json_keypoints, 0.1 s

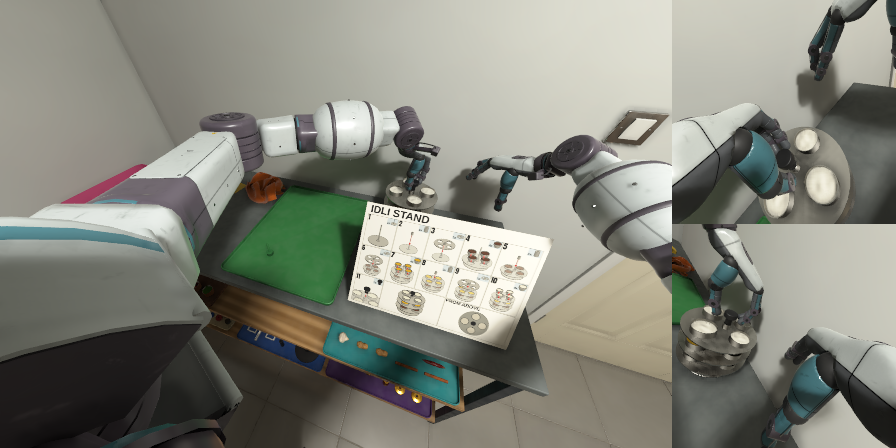R 959 104 194, 11 18 -98, 52 83 21, 119, tips 21 -14 152, 30 130 154, 6 130 154. L 871 316 175, 0 -1 -100, -100 -2 0, 41, tips 22 -27 153, 33 -89 155, 9 -89 154. Base. Head 42 43. Camera 160 56 629, 54 49 -69, 67 -74 0
{"right": {"points": [945.5, 82.2, 311.4, 923.2, 46.1, 179.4, 995.0, 161.4, 209.0], "thumb": [21.4, -13.7, 151.9], "index": [29.9, 129.7, 153.6], "middle": [5.8, 130.4, 154.5]}, "left": {"points": [871.0, 317.1, 295.2, 840.2, 315.9, 175.3, 901.2, 316.9, 175.1], "thumb": [21.5, -27.4, 153.0], "index": [33.5, -88.5, 154.6], "middle": [9.2, -89.0, 154.2]}, "base": [0.0, 0.0, 0.000], "head": [0.735, 0.758]}

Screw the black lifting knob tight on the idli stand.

{"right": {"points": [945.8, 81.8, 311.3, 923.6, 45.8, 179.3, 995.4, 161.1, 208.9], "thumb": [21.2, -13.5, 151.9], "index": [30.0, 129.5, 153.6], "middle": [5.7, 130.2, 154.5]}, "left": {"points": [872.8, 315.2, 295.2, 844.0, 302.3, 175.4, 899.8, 327.6, 175.0], "thumb": [21.7, -27.5, 153.1], "index": [33.7, -88.8, 155.2], "middle": [9.2, -88.9, 154.2]}, "head": [0.735, 0.757]}
